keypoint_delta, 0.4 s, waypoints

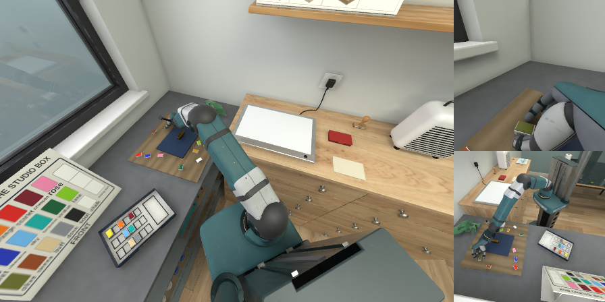R -380 687 710, -68 73 6, 10 0 100, 16, tips 15 25 125, 15 69 126, 7 43 72. Base. Camera 710, 0 81 59, 100 0 0

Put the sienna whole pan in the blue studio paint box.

R500473500499500491501500511t500494500i500507500m500500502 B500500500
